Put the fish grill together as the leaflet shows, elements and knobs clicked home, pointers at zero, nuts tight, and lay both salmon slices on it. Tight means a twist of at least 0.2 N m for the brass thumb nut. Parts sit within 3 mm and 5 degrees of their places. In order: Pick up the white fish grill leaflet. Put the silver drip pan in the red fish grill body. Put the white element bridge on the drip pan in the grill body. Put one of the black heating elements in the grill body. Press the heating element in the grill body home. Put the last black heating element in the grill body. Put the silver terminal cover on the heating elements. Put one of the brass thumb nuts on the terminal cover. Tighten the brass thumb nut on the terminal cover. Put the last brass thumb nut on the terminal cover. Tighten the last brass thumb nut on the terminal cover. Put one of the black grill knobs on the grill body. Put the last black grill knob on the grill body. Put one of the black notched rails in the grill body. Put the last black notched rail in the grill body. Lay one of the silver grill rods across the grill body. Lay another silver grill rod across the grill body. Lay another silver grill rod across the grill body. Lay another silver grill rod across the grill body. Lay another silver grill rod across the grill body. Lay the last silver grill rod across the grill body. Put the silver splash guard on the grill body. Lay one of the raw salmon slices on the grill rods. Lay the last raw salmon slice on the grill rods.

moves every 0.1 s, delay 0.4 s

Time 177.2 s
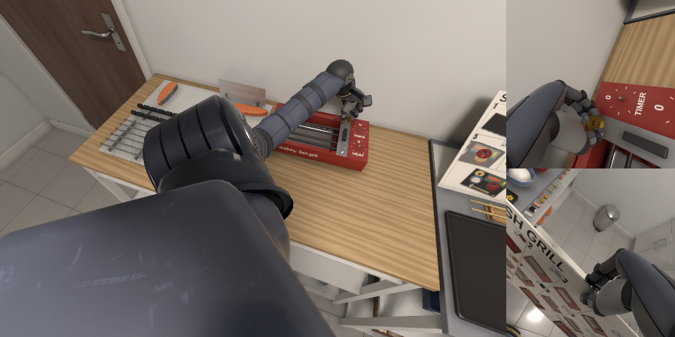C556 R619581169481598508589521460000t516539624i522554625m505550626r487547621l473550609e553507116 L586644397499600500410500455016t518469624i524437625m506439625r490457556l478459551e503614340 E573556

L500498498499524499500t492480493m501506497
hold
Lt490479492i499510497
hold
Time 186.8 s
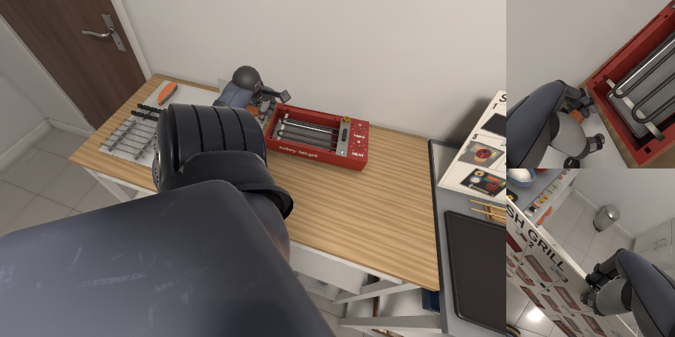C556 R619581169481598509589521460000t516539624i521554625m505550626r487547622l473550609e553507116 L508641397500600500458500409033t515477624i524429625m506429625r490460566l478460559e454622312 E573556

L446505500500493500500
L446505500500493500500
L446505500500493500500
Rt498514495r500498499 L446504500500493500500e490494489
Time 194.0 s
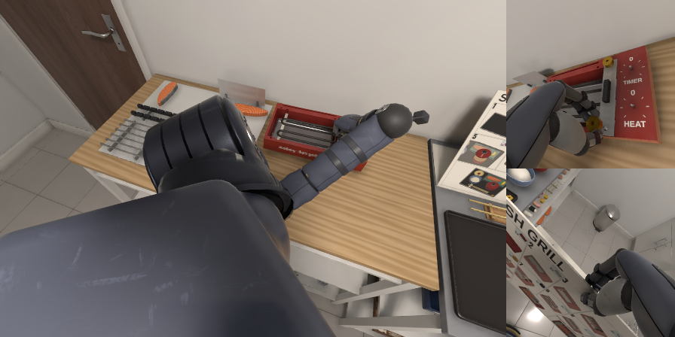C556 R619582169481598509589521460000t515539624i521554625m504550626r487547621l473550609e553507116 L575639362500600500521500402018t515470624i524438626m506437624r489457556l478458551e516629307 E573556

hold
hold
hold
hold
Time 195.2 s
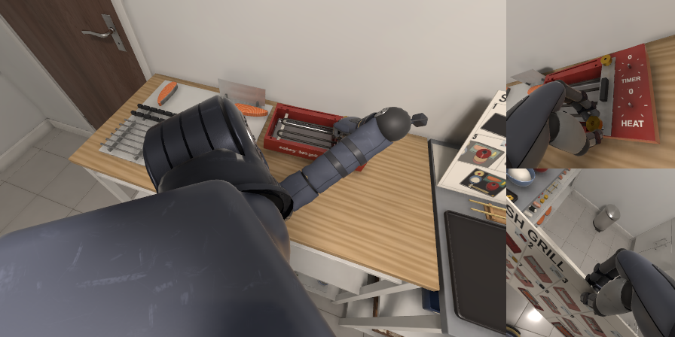C556 R619582169481598509589521460000t515539624i521554625m504550626r487547621l473550609e553507116 L575640362501600500522500402018t515470624i524438626m506437624r489457556l478458551e515630306 E573556

hold
L499500500500521499500e477503511
L499500500500542499500e455504523
L499500500500548500500
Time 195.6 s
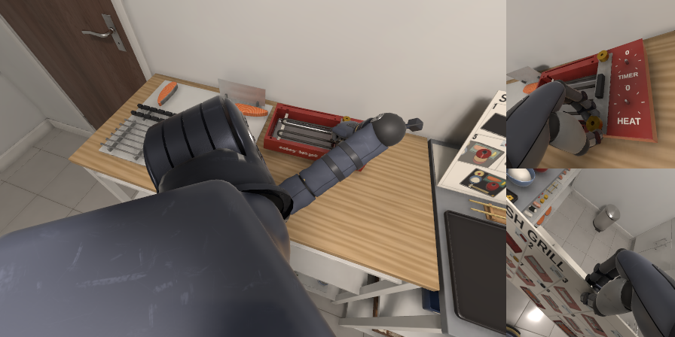C556 R619581169481598509589521460000t515539624i521554625m504550626r487547621l473550609e553507116 L575644362502600500522500402018t515470624i524438626m506437624r489457556l478458551e514630305 E573556

L499500500500549500500
R500499500 L500500500500549499500e454487535
L500500500500549499500
L499500500500549500500
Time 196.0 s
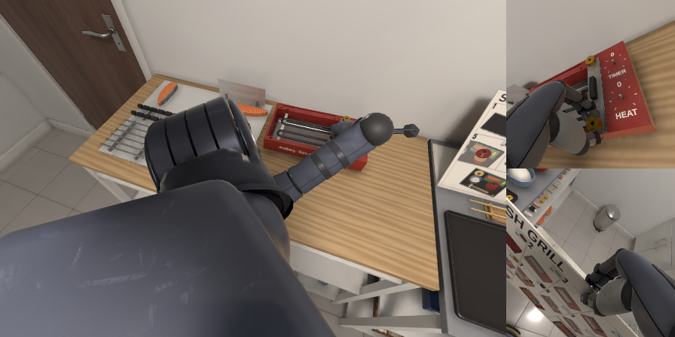C556 R619582169481598509589521460000t515539624i521554625m504550626r487547621l473550609e553507116 L575644362502600499491500400018t516470624i524438626m506437624r489457556l478458551e504631310 E573556

L499500500499549500500
L499500500499549499500
L499500500499549499500e496474532
L500500500499549500500
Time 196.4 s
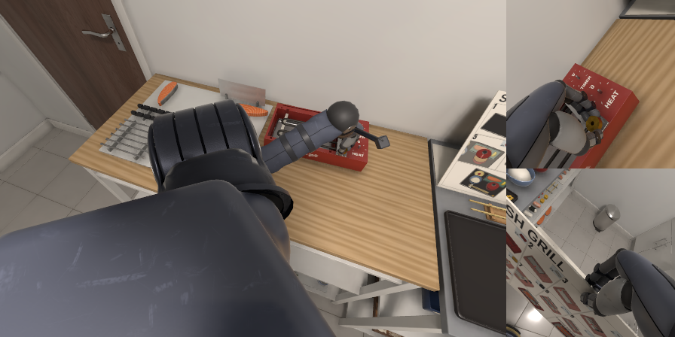C556 R619581169481598509589521460000t515539624i521554625m504550626r487547621l473550609e554507116 L575644362501600499426500433018t516470624i524438626m506437624r489457556l478458551e486626324 E573556

L500500500499549500500e520480525
L499499500499549499500
L500499500500545499500t500490497i499506498m500504499
L500498500501524499500t500497499i500502499m500501499
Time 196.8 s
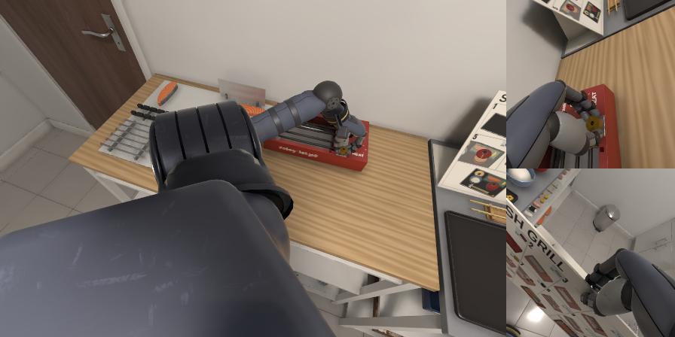C556 R619581169481598509589521460000t515539624i521554625m504550626r487547621l473550609e553507116 L575644361500600498400500501018t515470624i524438626m506437624r489457556l478458551e479615339 E573556

L500497500502498498500t500501500i500499500m500499500
L499498500502472499500t500501500i500498500m500497500
L499498500500454500500t500502500i500496500m500497500e469516482
L499499500500447499500t500503500i500496500m500496500
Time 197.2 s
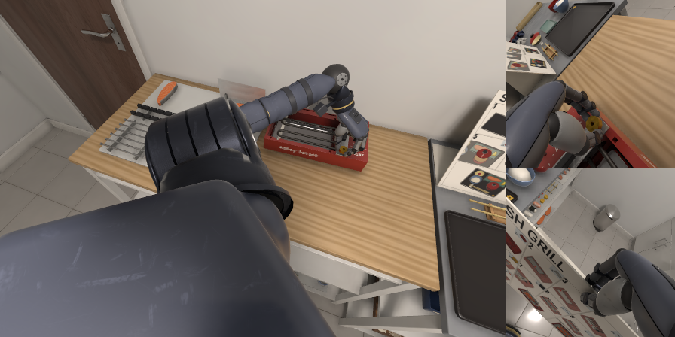C556 R619581169481598508589521460000t515539624i521554625m504550626r487547621l473550609e553507116 L575644361498600498426500567018t515471624i524438625m506437624r489457556l478458551e490607349 E573556

L500500500501446500500e482522473
L501500500500446500500i500496500m500499500r500501501l500501501
L501500500500446500500r500501502l501502503e509528466
L500500500501446500500m500499501r500502506l501502505
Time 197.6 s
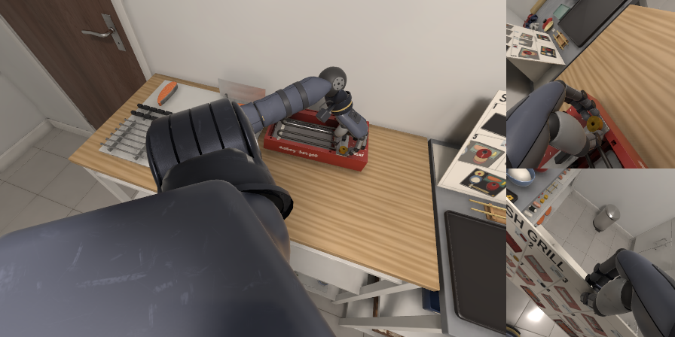C556 R619581169481598509589521460000t515539624i521554625m504550626r487547621l473550609e554507116 L575643362499600500404500529024t515473624i524435625m506434624r489457556l478458551e480612343 E573556

L500499500501445501500r500501504
L501499500501445501500r501503504
L501500500501446501500t500497500i500505500m500504500r500501505l500500504
L501500500500446501500t500496500m500505500
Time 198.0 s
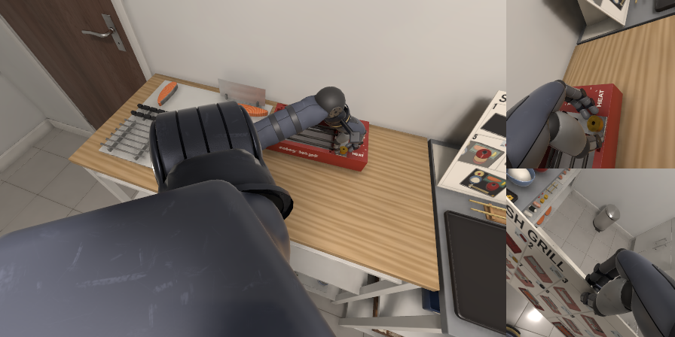C556 R619582169481598508589521460000t515539624i521554625m504550626r487547621l473550609e554507116 L575643362500600499409500459029t515475624i524431625m506432624r490458557l478460552e480621332 E573556

L501500499500450501500i500506500m500505500
Rt499514495m500494497 L501500498501469502500t500501500i500506500m500505500
L500500499500489502500i500506500m500505500
Lt500501500i499502499m500501499
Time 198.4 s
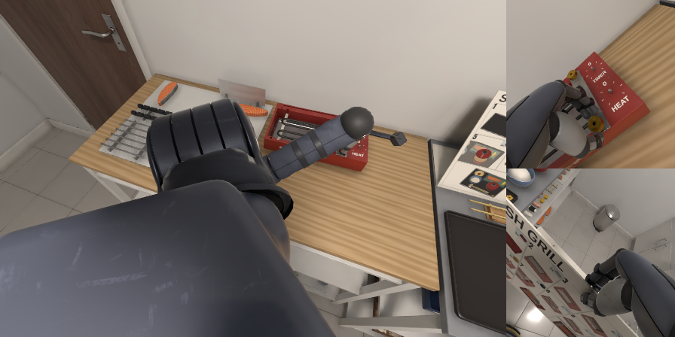C556 R619581169481598508589521460000t515539624i521554625m504550626r487547621l473550609e553507116 L575643362501600500469500405028t515475624i524431626m506432625r490461563l479461557e496629318 E573556

Lt500494499i499503498m500503498
L500500498500504500500t501488498i499505498m500505498r500500497l501500497
L500500499500521500500t501485496i499507498m500507497
L500500500500539500500t501490497m500506497r500500497e462501518
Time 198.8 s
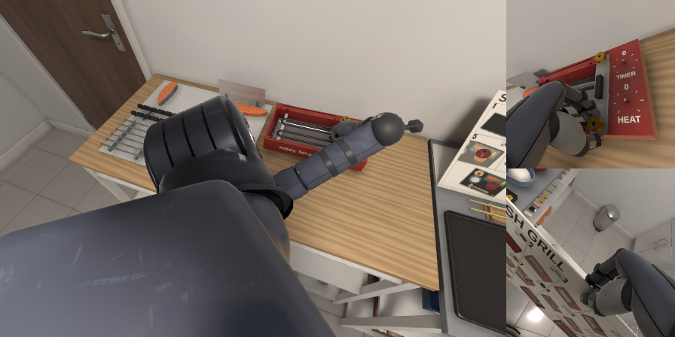C556 R619582169481598508589521460000t515539625i521554625m504550626r487547621l473550609e553507116 L575643362500600500517500401021t515474624i524438626m506437626r490460566l478461559e510629311 E573556

L499500500500546500500t500493498i499506498m500505498r500500497l501499498
L499500500500548500500t500492498m500506498l501499498
L500500500500548500500t500490498i498507498r500500497l500500498
L500499499500548499500t500488497m500507498r500499497l500500498
